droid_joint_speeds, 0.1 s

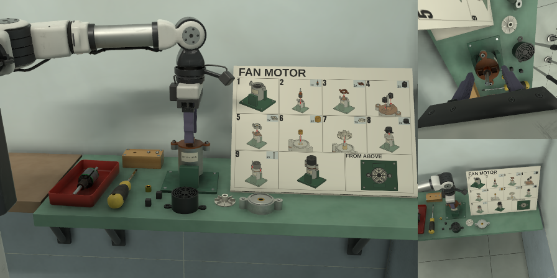R joints -9 96 89 89 85 91 10, 696 -327 130, 0 0 -100, -100 1 0, 62. Torso joints 625. Camera -285 -422 472, 94 5 -34, 6 -100 0

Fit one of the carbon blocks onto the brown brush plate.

[-0.15, 0.23, -0.24, 0.22, -0.25, 0.20, -0.11, 0.44, -0.001]
